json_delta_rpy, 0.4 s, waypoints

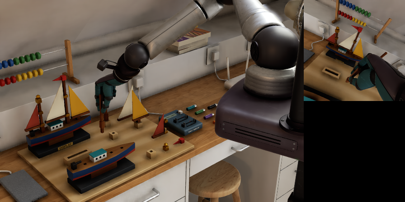R 614 13 192, 7 27 -96, 95 -32 -3, 0, tips 15 34 124, 16 55 125, 6 44 72, -10 40 64, -21 39 58. Base. Camera -260 1064 891, 48 -75 -45, -84 -54 -1

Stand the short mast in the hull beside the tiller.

{"arm": {"position": {"x": -44.6, "y": 132.9, "z": 15.8}, "rotation": {"roll": 0.3, "pitch": 1.8, "yaw": -1.1}, "thumb": {"thumb_x": 0.3, "thumb_y": 1.6, "thumb_z": 0.1}, "index": {"index_x": 0.3, "index_y": -2.3, "index_z": -0.8}, "middle": {"middle_x": 0.1, "middle_y": -0.1, "middle_z": 0.7}, "ring": {"ring_x": -0.2, "ring_y": 0.2, "ring_z": -0.1}, "little": {"little_x": 0.4, "little_y": 0.0, "little_z": -0.2}}, "base": {"forward": 0.0, "left": 0.2, "turn_left": 0.0}}
